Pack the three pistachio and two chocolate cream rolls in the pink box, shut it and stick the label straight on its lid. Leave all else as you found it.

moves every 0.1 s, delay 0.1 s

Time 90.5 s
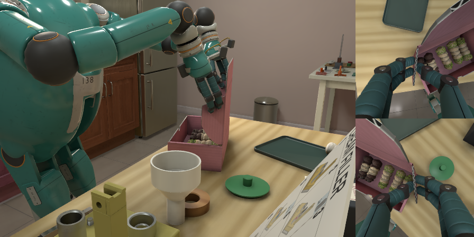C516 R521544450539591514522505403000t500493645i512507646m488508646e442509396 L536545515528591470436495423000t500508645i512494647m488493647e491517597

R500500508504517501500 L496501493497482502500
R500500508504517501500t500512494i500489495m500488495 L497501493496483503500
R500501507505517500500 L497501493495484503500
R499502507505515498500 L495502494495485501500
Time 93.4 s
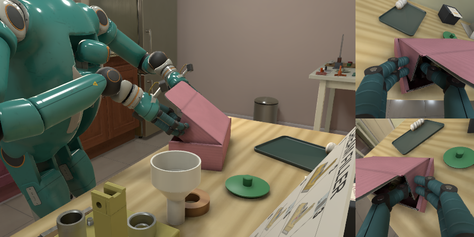C516 R502562458579557523510525404000t500491646i512507645m488508647e405540390 L515563517559558444447475419023t500521646i512479646m488481647e462541621

L497497502i500503500m500499500
L490492505
L485489507m500501500
L484488507m500501500
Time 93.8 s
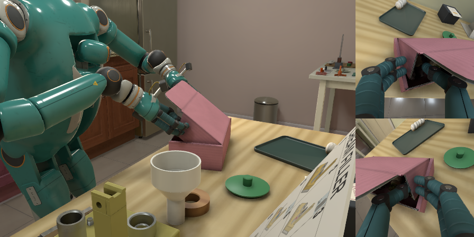C516 R502562458579557524511525404000t500491646i512506645m488507647e405540390 L513562517559558444447476419027t500522646i512478647m488478647e462540622

L489490512498500501500
L497494520495500501500
L502497525492501502500
L504498523490501502500
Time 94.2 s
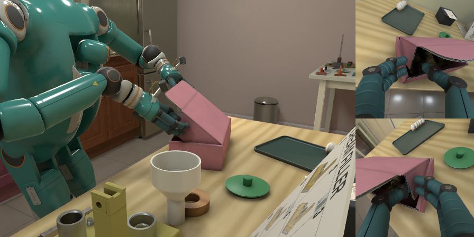C516 R502562458579557524511525404000t500491646i512506645m488507646e405540390 L508557523559557442448472419026t500522646i512479647m488479647e457536629

L507495516493503501500
L512491508499506500500
Rt500516492i500497500m500488494 L517487502505509498500
L519485499510512497500
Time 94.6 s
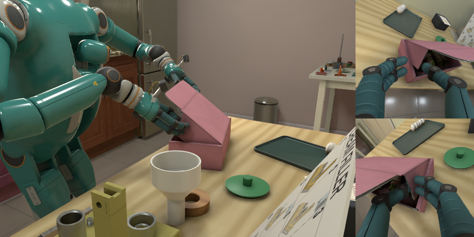C516 R502562458579557524511525404000t500491646i512506645m488507646e405540390 L511555530555552435444464425026t500522646i512479647m488479647e452526638

L519484497512513496500
L517484494512513496500
L514484491512514496500
L512485487512514496500
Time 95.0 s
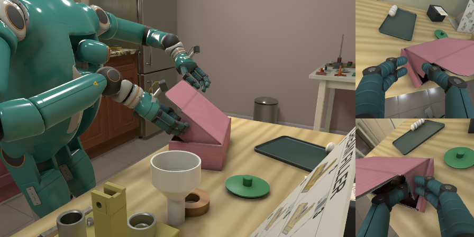C516 R502562458579557524511525404000t500491646i512506645m488507646e405540390 L519548529545560434429480433026t500522646i512479647m488479647e464510636

L509486482512514497500
L505486479512514497500
L503486476511514497500
L500487473511514497500
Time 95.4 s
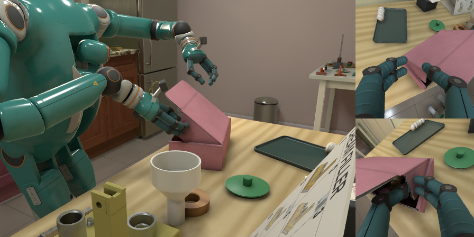C516 R502562458579557524511525404000t500491646i512506645m488507646e405540390 L522542521535570437415495448026t500522646i512479647m488479647e475504628

L499487470511514497500
L498488469511514497500
L496489469512514497500
Rt500517491i500498501 L495490469512514497500
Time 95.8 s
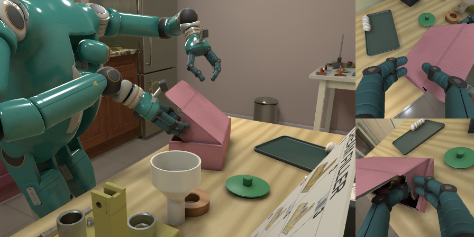C516 R502562458579557524511525404000t500491646i512506645m488507646e405540390 L522537509525578443406507468026t500522646i512479647m488479647e486501613

L495491468511514497500t500508500i500492500m500492500
L494492468511514497500t500517500i500484500m500484500
L492493468512514497500t500524500i500476500m500477500
L491495468512513498500t500527500i500473500m500473500
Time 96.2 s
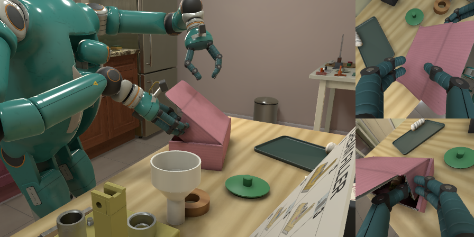C516 R502562458579557524511525404000t500491646i512506645m488507646e405540390 L519533495518587453402515491039t500529646i512473647m488472647e495496595

L492498470511512498500t500523500i500477500m500476500
L493502474509511498500i500485499
L494507483506508498500t500507499m500493499
L496514492503504499500
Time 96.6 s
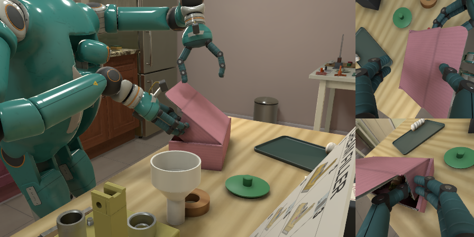C516 R502562458579557524511525404000t500491646i512506645m488507646e405540390 L515532482513593465403518513095t500557646i512445647m488444647e499492576

L498513498
L499507499500500500500
hold
hold
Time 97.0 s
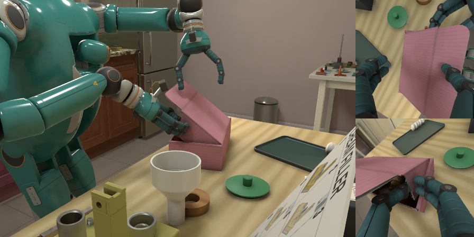C516 R502562458579557524511525404000t500491646i512506645m488507646e405540390 L514536480512594468403519517100t500559645i512442646m488442646e499493573

L500500501500500500500
L499502503
L496504505499501500500
L495506507
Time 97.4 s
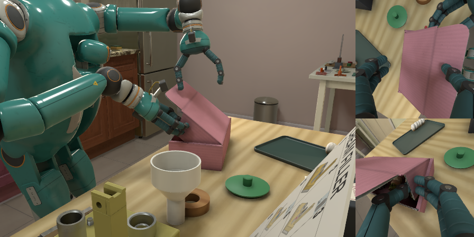C516 R502562458579557524511525404000t500491646i512506645m488507646e405540390 L513537481512594467403519517100t500559645i512442646m488442646e499493573

L494506508499501499500
Rt500509496i500499500m500494497 L496504507
Rt500500499i500499500m500499500 L498503503500500500500
Rt500498500i500502500m500501500
